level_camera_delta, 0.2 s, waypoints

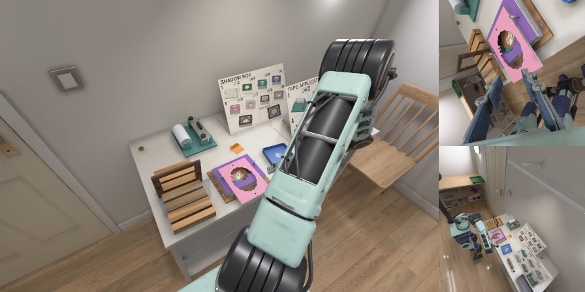R 215 614 462, -72 69 3, 69 72 7, 42. Base. Head -29 46. Camera 767, 0 72 70, 100 0 0

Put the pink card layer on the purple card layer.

R479499522501484470503 B500500500
